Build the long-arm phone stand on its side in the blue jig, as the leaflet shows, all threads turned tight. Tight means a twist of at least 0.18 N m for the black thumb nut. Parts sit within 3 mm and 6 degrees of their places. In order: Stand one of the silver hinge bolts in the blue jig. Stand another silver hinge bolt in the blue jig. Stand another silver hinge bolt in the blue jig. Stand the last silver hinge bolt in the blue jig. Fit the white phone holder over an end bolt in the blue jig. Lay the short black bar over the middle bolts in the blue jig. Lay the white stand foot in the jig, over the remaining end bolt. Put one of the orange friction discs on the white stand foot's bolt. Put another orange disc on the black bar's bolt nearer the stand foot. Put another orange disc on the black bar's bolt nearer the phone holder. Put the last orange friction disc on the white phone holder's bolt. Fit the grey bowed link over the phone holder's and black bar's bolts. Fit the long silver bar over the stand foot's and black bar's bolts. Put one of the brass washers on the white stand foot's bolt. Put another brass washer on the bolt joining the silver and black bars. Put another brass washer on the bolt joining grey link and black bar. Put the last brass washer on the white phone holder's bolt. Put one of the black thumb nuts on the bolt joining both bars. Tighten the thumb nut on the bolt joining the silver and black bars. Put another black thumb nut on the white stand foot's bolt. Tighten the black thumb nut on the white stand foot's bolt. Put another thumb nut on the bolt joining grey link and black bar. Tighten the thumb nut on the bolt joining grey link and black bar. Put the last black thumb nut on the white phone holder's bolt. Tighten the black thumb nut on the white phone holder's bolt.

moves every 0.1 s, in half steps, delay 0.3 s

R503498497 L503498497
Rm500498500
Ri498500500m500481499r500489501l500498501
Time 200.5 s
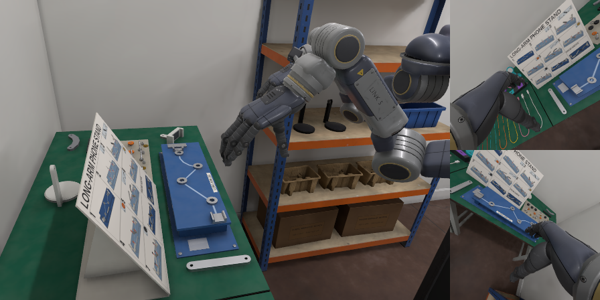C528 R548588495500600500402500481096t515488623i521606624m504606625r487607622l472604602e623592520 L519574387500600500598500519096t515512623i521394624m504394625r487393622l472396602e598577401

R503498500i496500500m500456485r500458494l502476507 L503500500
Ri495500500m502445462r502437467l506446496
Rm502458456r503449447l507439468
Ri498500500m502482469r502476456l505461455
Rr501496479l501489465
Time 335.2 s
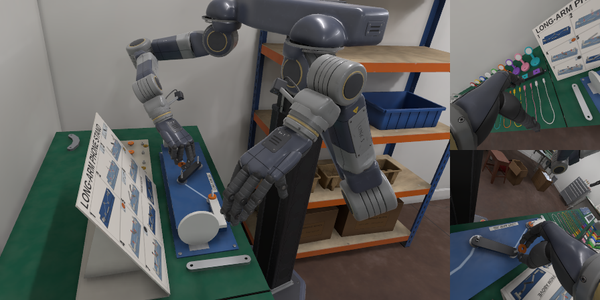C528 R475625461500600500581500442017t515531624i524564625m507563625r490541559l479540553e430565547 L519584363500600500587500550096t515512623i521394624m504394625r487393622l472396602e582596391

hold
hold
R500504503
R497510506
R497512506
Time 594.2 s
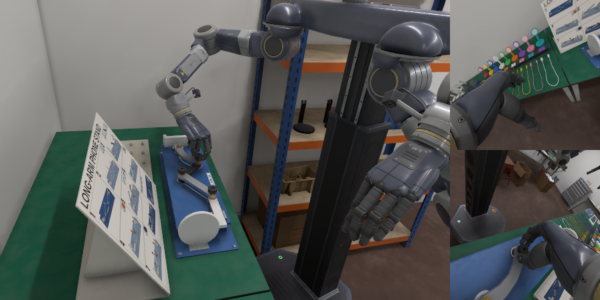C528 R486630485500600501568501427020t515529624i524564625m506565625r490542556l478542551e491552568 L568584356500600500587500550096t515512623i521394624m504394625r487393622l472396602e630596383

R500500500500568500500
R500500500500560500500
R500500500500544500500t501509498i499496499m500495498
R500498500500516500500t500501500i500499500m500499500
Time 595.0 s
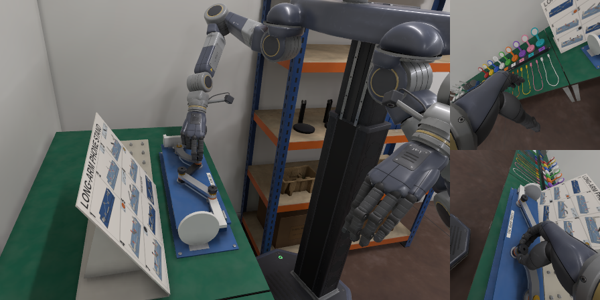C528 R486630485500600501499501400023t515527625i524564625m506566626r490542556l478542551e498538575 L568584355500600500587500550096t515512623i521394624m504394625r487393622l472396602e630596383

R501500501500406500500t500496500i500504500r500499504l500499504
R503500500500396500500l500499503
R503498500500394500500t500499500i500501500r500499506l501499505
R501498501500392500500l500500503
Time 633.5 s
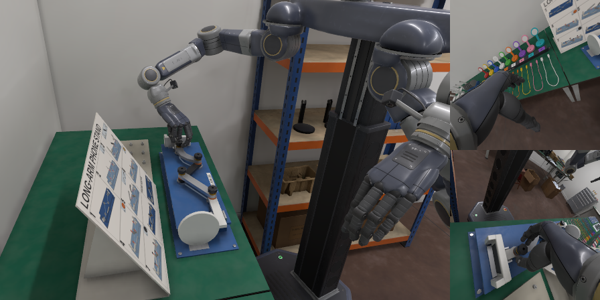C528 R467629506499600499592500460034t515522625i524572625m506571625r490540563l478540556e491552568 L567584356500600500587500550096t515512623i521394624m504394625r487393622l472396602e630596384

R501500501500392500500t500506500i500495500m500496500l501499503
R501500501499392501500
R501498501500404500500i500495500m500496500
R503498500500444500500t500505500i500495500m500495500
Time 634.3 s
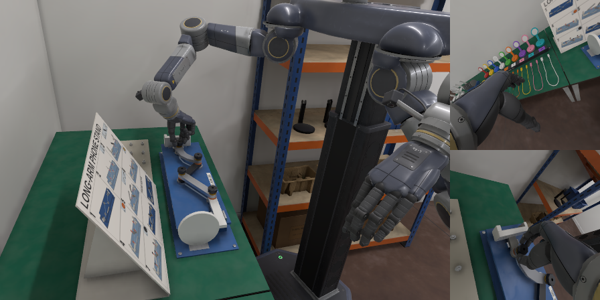C528 R467629506500600500554500584023t515527625i524564626m506565625r490540566l479539560e477544544 L568584355500600500587500550096t515512623i521394624m504394625r487393622l472396602e630596383

Rt502516496i499496498m500494498r500500497l501500497
Rt501512497r500500497
Rr500500497l501501497
R503498503500516500500i499494499r500500497
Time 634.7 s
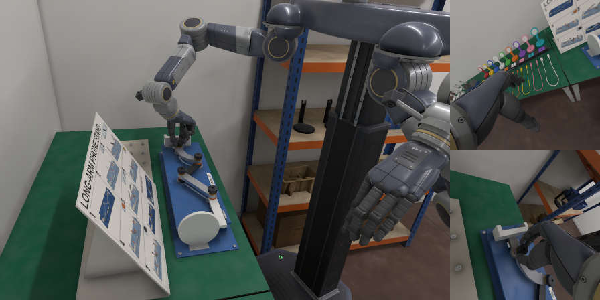C528 R467629506500600500554500584021t515529624i524564625m506566625r490540564l479539558e477544544 L567584355500600500587500550096t515512623i521394624m504394625r487393622l472396602e630596383

R501500501500554500500t501512497r500500497l500500498
R501500501500584500500m500494498r500500497l500500498
R501500501500594500500t502513496i499494498m500493497l500500498
R503500503500596500500t502514496r500501497l500501498
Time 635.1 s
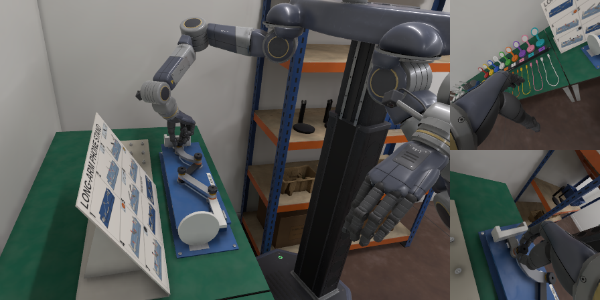C528 R467629506500600500569500572020t515530624i524564625m506566625r490540561l479540555e477546546 L568584355500600500587500550096t515512623i521394624m504394625r487393622l472396602e630596383

R501498501500596500500t503515496i499493498l500501498
R503498500500596500500m499493498
R503500500499596501500t503516495m499492497r499501499l500501499
R503500500499596501500l500501499e553522567
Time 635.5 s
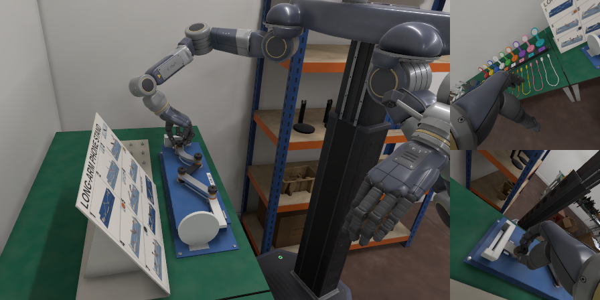C528 R467629506500600500600500507020t515529624i524564625m507565625r491541558l479540552e482550556 L567584356500600500587500550096t515512623i521394624m504394625r487393622l472396602e630596383

R503498500500596500500i498492498r499501499
R503500500500596500500
R501500499500596500500
R501498499500596500500m500493498r500502499
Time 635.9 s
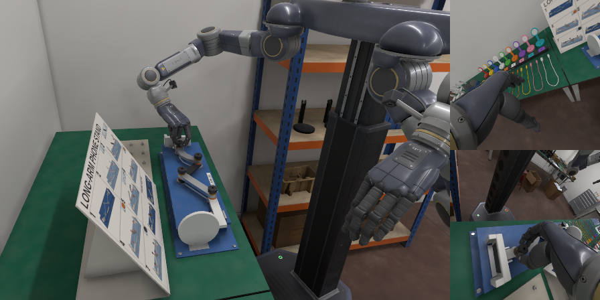C528 R467629506500600500578500437020t516530624i524564625m506565625r490541557l478542551e494553571 L568584356500600500587500550096t515512623i521394624m504394625r487393622l472396602e630596384

R500498500500596500500
R500500500499592501500
R499500499500582503500
R499500499501574501500t501515496e509434508
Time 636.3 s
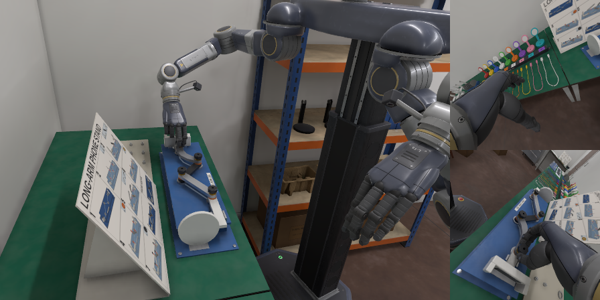C528 R468629506501600501515500401020t516530624i524564625m506565625r490543556l478542551e509552583 L568584356500600500587500550096t515512623i521394624m504394625r487393622l472396602e630596383

R499498499500550500500t500507498i499496499m500497499
R500498500497514500500t500500499i500501500m500501500
R499500501500474500500t500499500i500502500m500502500
R499500501500440500500t500498500i500504500m500503500
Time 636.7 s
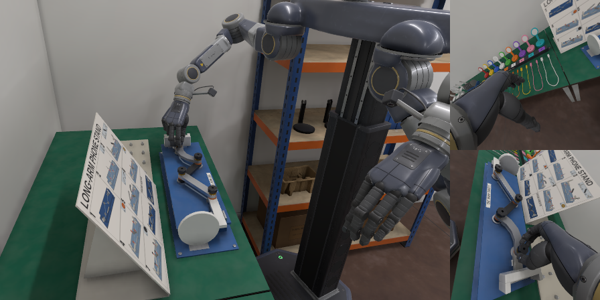C528 R468629506500600501466501406020t516529624i524564625m506565625r490543556l478542551e513543586 L568584356500600500587500550096t515512623i521394624m504394625r487393622l472396602e630595384

R500498500500420500500t500497500i500504500m500504500
R503498500500404500500t500496500i500505500m500504500r500498502l500499502
R503498500499394499500t499496500r500499504l500499503e434534454
R503500500499392499500t499498500m500502500r500498507l501497504
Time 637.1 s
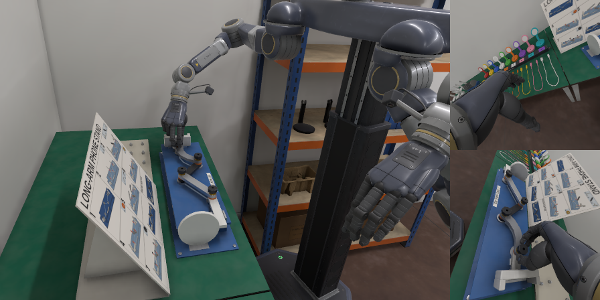C528 R467629506500600501501501400027t516526624i524567625m506568625r490543556l478542551e511550585 L568584356500600500587500550096t515512623i521394624m504394625r487393622l472396602e630596384

R503500500500392500500l501499505
R503498500500392500500r500500504
R501498501500392500500r500500502l500500503
R501498501501392501500r500500502
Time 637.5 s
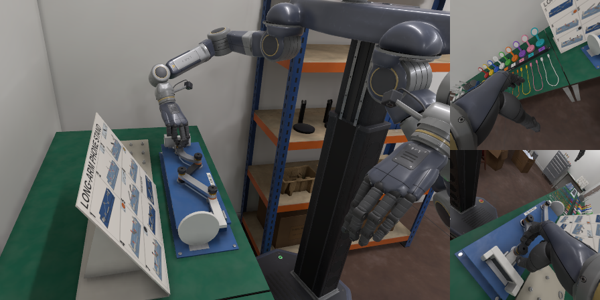C528 R467629506500600500566500425033t515523624i524571625m506571625r490541561l478539555e500554576 L567584356500600500587500550096t515512623i521394624m504394625r487393622l472396602e630596383

R501500501501392501500l500500502
R501500501500392500500r500500502
R501498501500392500500t500504500i500496500m500497500r500499501
R501498501500392500500i500495500m500496500r500499501
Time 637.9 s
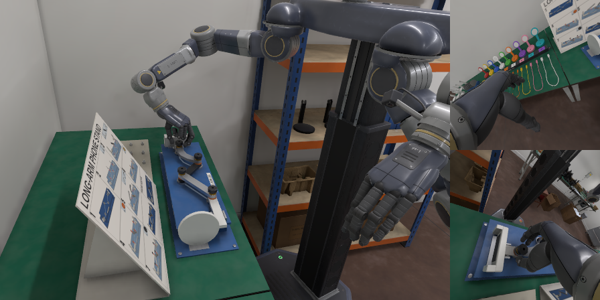C528 R467629506499600500600501499034t515523624i524571625m506571625r490541564l478539558e485552560 L567584356500600500587500550096t515512623i521394624m504394625r487393622l472396602e630596383

R501500501500400500500t500504500i500495500m500496500
R501498501500438500500t500504500i500495500m500496500
Ri500495500m500496500
R501500501500498500500t500499500i500495500m500496500
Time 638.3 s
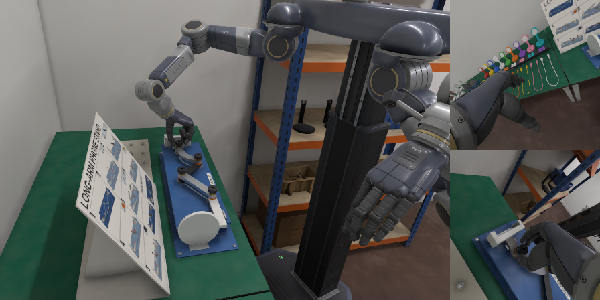C528 R467629506500600499568500573027t515526624i524567625m506568625r490540566l478539559e478546547 L568584355500600500587500550096t515512623i521394624m504394625r487393622l472396602e630596383

Rt500502500i500498500m500499500
Rt500510498i499496499m500498499r500500498l501500499
R501500501500508500500t501517496i499494498m500496498r500500497l501500497
R501500501500542500500t501518495i499492497m500494497
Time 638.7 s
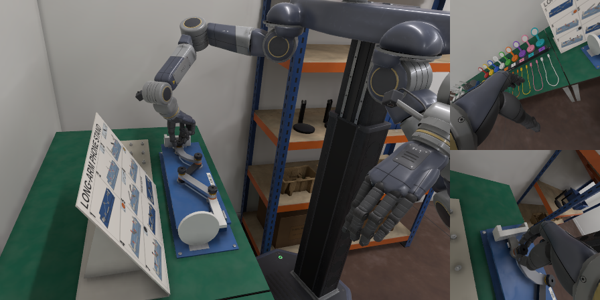C528 R467629506500600500554500584023t515526625i524563626m506565625r490540566l478539559e477544544 L568584356500600500587500550096t515512623i521394624m504394625r487393622l472396602e630596383

R501500501500578500500t501517495i499490497m500492497r500500497l501500497
R501500501500594500500r500500497l501500498
R501500501500596500500t503516495m499491497l500500498
R503500500499596501500t503511497i498494498m499493498r500500497l500500498
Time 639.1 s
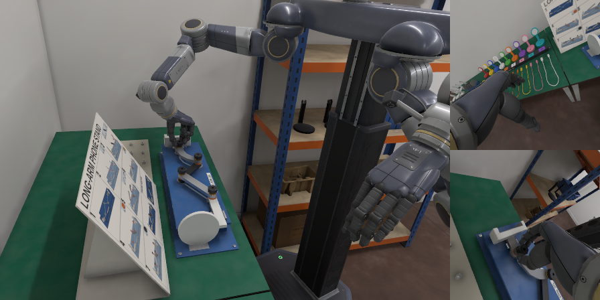C528 R467629506500600500571500570020t515529624i524563626m506565625r490540563l479539557e477545545 L568584355500600500587500550096t515512623i521394624m504394625r487393622l472396602e630596383

R503500500499596501500t504511497l500500498e536526559
R503500500500596500500m500494498r500501497l500501498
R501500501500596500500l500501498
R500500500500596500500
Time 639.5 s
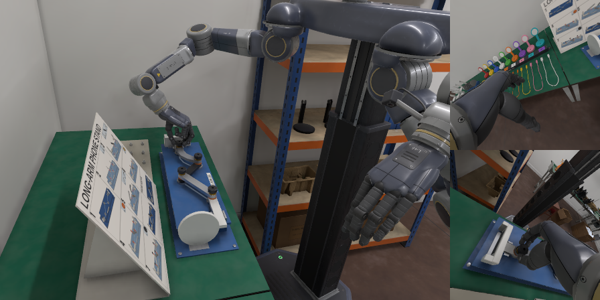C528 R467629506500600500600500494020t515529624i524563626m506565625r490540560l479540554e484551559 L568584356500600500587500550096t515512623i521394624m504394625r487393622l472396602e630596383

R501500499500596500500t502513497i499492498r500501499l500501499
R501500499500596500500t502512497i499493498l500501499
R500500500500596500500t501512497r500501499
R500500500500596503500r499501499
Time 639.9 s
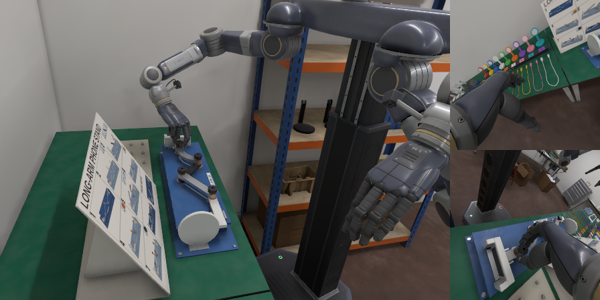C528 R467629506500600500569500428021t516528624i524563626m506565625r490541557l478541552e497554573 L568584356500600500587500550096t515512623i521394624m504394625r487393622l472396602e630596384

R500500500500594503500
R500500500500586500500
R500500500500578500500
R500500500499558501500t501507498i499496499m500497499
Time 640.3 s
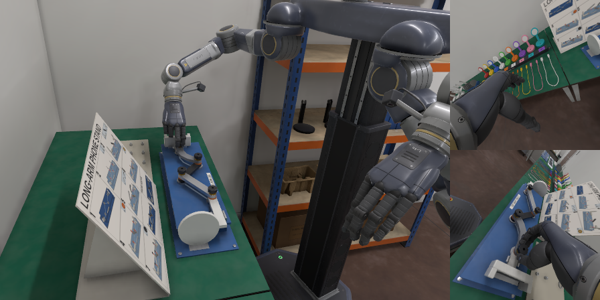C528 R468629506500600501503501400021t515528624i524563625m506564625r490542556l478542551e511550585 L568584356500600500587500550096t515512623i521394624m504394625r487393622l472396602e630596384

R500498500499524501500t500501500i500499500m500499500
R499500501500484500500t500499500i500502500m500501500
R499500501500446500500t500498500i500503500m500503500
R501500501499424499500t500497500i500504500m500504500
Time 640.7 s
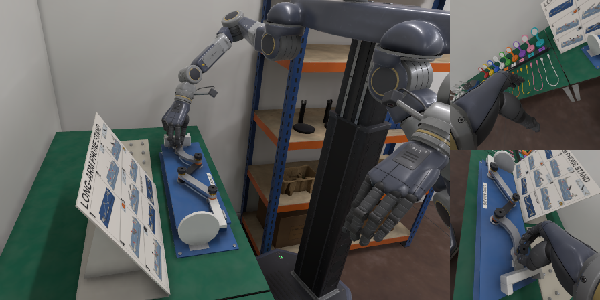C528 R468629506500600501463501407022t515527624i524563626m506565625r490542556l478542551e513540586 L568584355500600500587500550096t515512623i521394624m504394625r487393622l472396602e630596383

R503498500499408499500t500495500i500507500m500506500r500500502l500499501
R503498500500396500500t500497500m500504500r500500504
R501498499500392500500r500499503l501498505
R501498499500392500500r500499506l501499503
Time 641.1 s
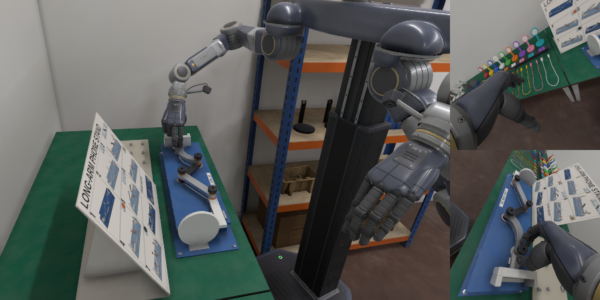C528 R467630506500600501516501401030t515524625i524568626m506569625r490542557l478541551e509551583 L568584356500600500587500550096t515512623i521394624m504394625r487393622l472396602e630596383

R501498501500392500500i499500500
R503498503500392500500r500499505l501499503e432496426
R503500503500392500500r500500502
R501500501500392500500r500500502
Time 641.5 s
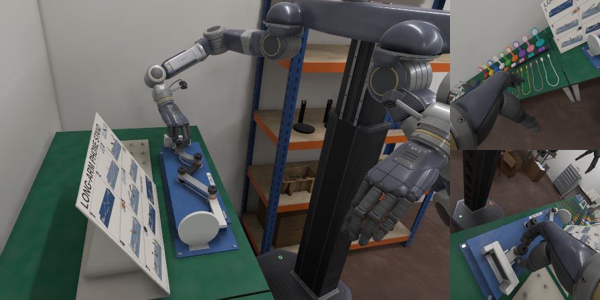C528 R467629506499600500583500445034t515522624i524572626m506571625r490541563l479540555e492552569 L567584356500600500587500550096t515512623i521394624m504394625r487393622l472396602e630596384

R500498500500392500500l500500502
R501498501501392501500t500503500i500497500m500498500
R501500501500394500500t500505500i500494500m500496500
R501500501500396500500t500505500m500496500
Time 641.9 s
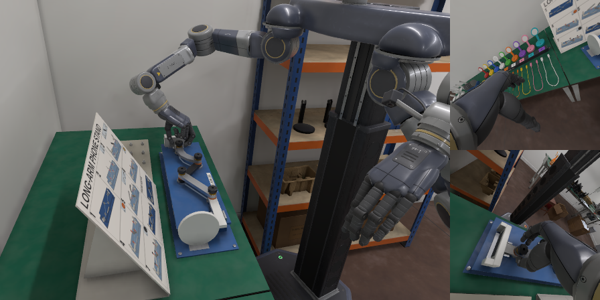C528 R467629506500600499597500525034t515522624i523571626m506571625r490540566l479538558e481550553 L567584355500600500587500550096t515512623i521394624m504394625r487393622l472396602e630596383

R501498501500430500500t500505500i500494500m500496500
R501498501500474500500t500505500i500494500m500496500
Rt499500500i500494500m500496501
Rt500501499i500498499m500501500
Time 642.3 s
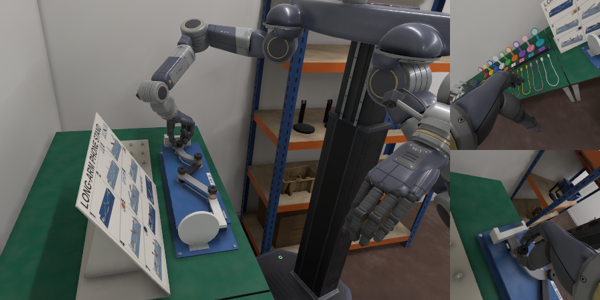C528 R467629506500600500557500582025t515527625i523566626m506567625r490540566l479539559e477544545 L568584355500600500587500550096t515512623i521394624m504394625r487393622l472396602e630596383

R501500501500504500500t500508498i500497499m500499499r500500499
R501500501500534500500t501516496i499495498m500496498r500500497l500501498
R503500500500572500500t501519495i499492497m500493497l501500497
R503500500500592500500t502517495i498491497m500492497r500500497l501501497
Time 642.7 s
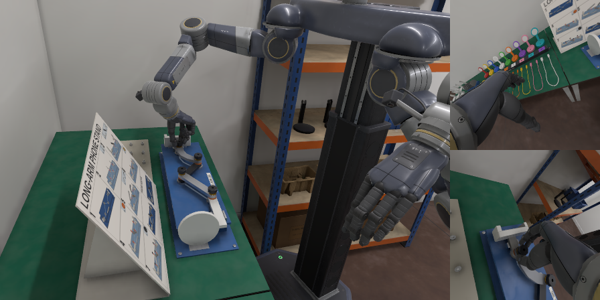C528 R467629506500600500556500583023t515527624i524563626m506566625r490540566l479539559e477544545 L568584356500600500587500550096t515512623i521394624m504394625r487393622l472396602e630596383

R501500501500596500500r500500497l501501498
R503500500500596500500l501501498
R503498500499596501500r500500497l500500498
R503500500499596501500
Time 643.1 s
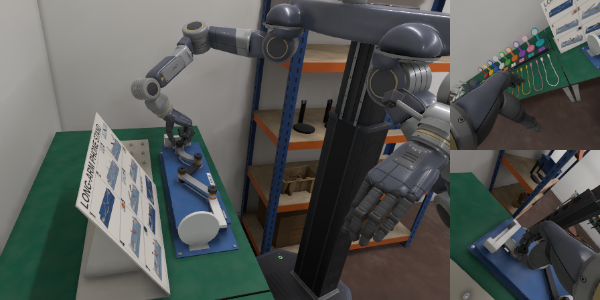C528 R467629506500600500594500533020t515530624i524563625m506566625r490540562l479540556e480549552 L567584356500600500587500550096t515512623i521394624m504394625r487393622l472396602e630596383

R501500499500594500500i499491497r500501497l500500498e550518567
R501498499500594500500
R501500499500596500500
R501500499500596500500r500501498l500501499
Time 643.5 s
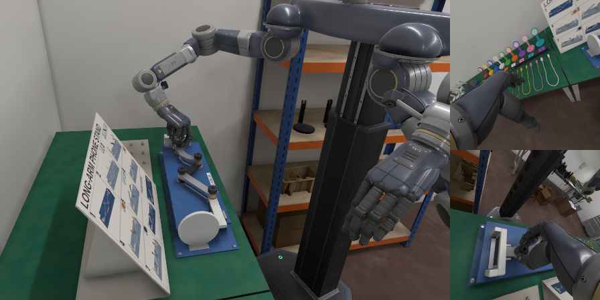C528 R467629506500600500592500461020t515530624i524563625m506566625r490541559l479540554e489552565 L568584356500600500587500550096t515512623i521394624m504394625r487393622l472396602e630596383

R501498499500596500500
R499498499499596501500
R499500499499594501500t502516495r500501499l500501499e566484543
R499500499500586500500
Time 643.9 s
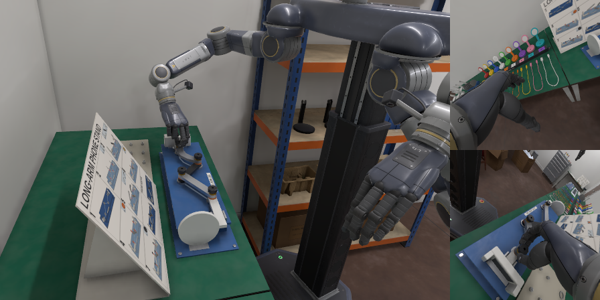C528 R468629506500600501542501409020t515529624i525563625m507565625r490542557l478541552e503553579 L568584356500600500587500550096t515512623i521394624m504394625r487393622l472396602e630596383

R499500499500578500500
R497500500501566501500t501512497i498494498m500494498e503438503
R499498501499532501500t500503500i500498500m500499500
R500498500499494501500t500499500i500501500m500501500
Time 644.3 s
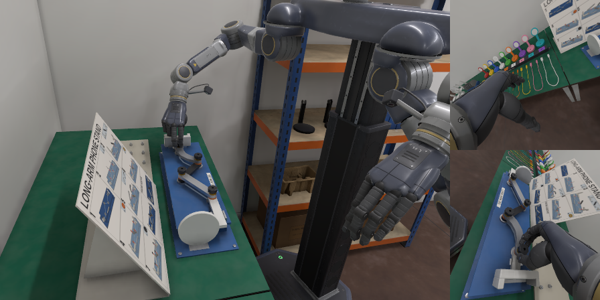C528 R468630506501600501477501403020t516529624i525562625m507565625r490543556l478542551e513545586 L568584356500600500587500550096t515512623i521394624m504394625r487393622l472396602e630596383

R499500501500458500500t500498500i500502500m500503500
R500500500500430500500t500498500i500504500m500504500
R500500500499412499500t499497500i500505500m500505500r500499501l500499501
R503498500499400499500t499496500i500506500r500500503l501498503
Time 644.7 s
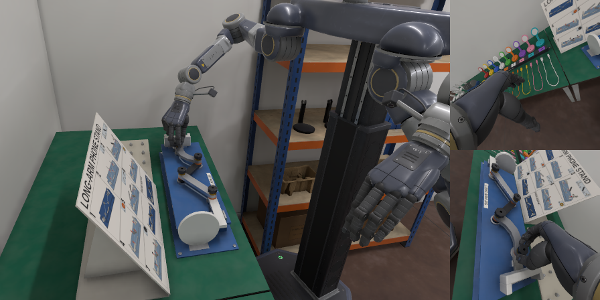C528 R467630506500600501477501403024t516526625i525564625m507566625r490543556l478542551e514546586 L568584355500600500587500550096t515512623i521394624m504394625r487393622l472396602e630596383

R503498500500394500500r500499504l501497503
R503498500500392500500i499503500r500497504l501499505
R503498500500392500500i499501500r500498506
R501498501500392500500l500500503
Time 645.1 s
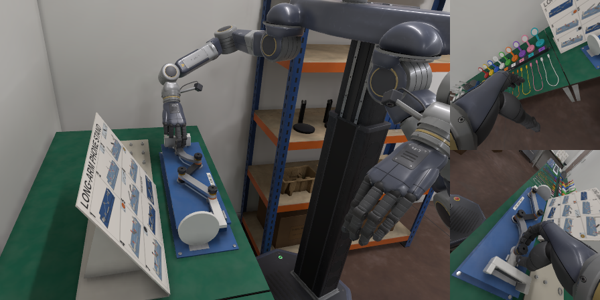C528 R467630506500600500539500408032t516523625i525570625m507571625r490542558l478540553e506553581 L567584356500600500587500550096t515512623i521394624m504394625r487393622l472396602e630596383

R501500501500394500500l500500502
R501500501500394500500r500500502l500500502
R501500501500392500500
R501498501501394501500
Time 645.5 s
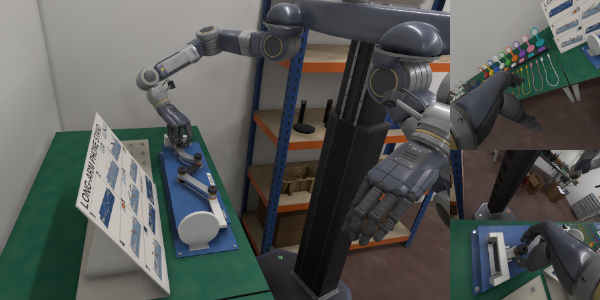C528 R467629506500600500594500467034t515522625i524571625m507571625r490540564l479539557e490553566 L567584356500600500587500550096t515512623i521394624m504394625r487393622l472396602e630596383

R501498501501394501500t500506500i500495500m500496501l500500501
R501500501500394500500
R501498501500418500500t500506500i500495500m500495500
R501498501500462500500t500505500i500495500m500494500
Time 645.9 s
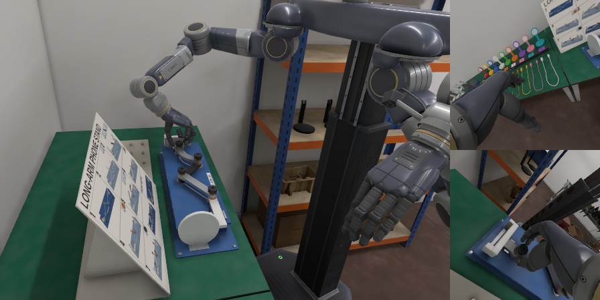C528 R467629506500600500583500555033t515523625i524570625m507571625r490540566l479539559e478547548 L568584355500600500587500550096t515512623i521394624m504394625r487393622l472396602e630596383

Rt499500500i500495500m500494500
R501500501500500500500i500495500m500499500
Rt500506498i500499499m500498498
Rt501514497i499498499m499496498r500501498l501500498
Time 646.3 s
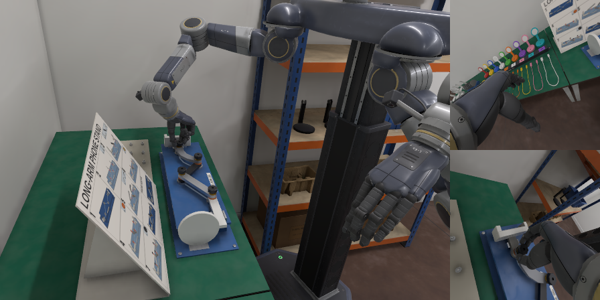C528 R467629506500600500557500582023t515527625i524564626m507565626r490540566l478539560e477544545 L568584355500600500587500550096t515512623i521394624m504394625r487393622l472396602e630596383

R503500500500502500500t501517495i499496498m499493497r500500497
R501500501500530500500t501513497m499494498l501500497
R503500503500570500500m500493498r500500497
R503500503500590500500r500500497l501500497e516530536
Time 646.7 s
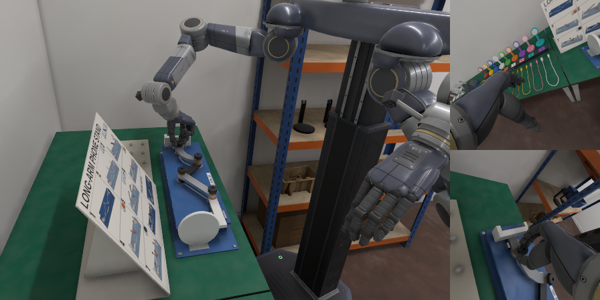C528 R467629506500600500557500582021t515529624i524564625m506565625r490540564l479539558e477544544 L568584355500600500587500550096t515512623i521394624m504394625r487393622l472396602e630596383

R501500501500594500500r500500497
R501500501500596500500r500500497l500500498
R503500500499596501500t501514496i499494498m500493497r500500497l500500498
R503500500499594501500m500492497l500500498
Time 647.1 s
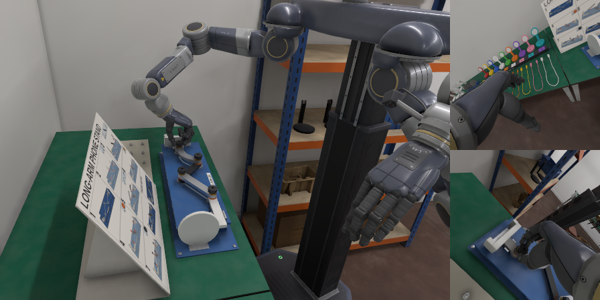C528 R467629506500600500594500534021t515529624i524564625m506565626r491540561l480539555e480549551 L568584356500600500587500550096t515512623i521394624m504394625r487393622l472396602e630596383

R503500500500594500500r499501498l500501498
R503500500500594500500
R500500500499594501500l500501499
R500500500499596501500r500501499l500501499
